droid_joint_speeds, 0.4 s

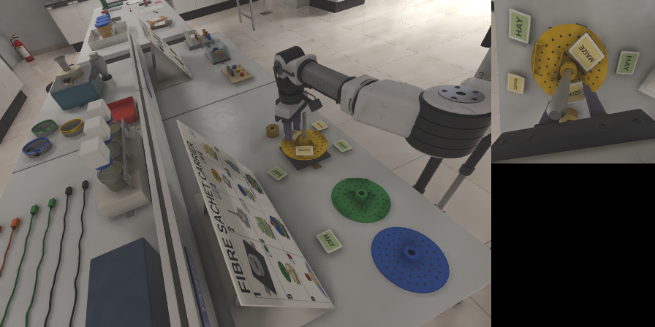R joints -14 95 91 99 84 87 154, 658 -306 72, -2 -2 -100, 86 51 -3, 40. Torso joints 595. Base. Camera 955 234 563, -16 -70 -70, -92 37 -16

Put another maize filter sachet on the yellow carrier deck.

[0.01, -0.04, 0.05, -0.01, 0.05, -0.04, 0.01, 0.65, 0.000, 0.000, 0.000, 0.000]
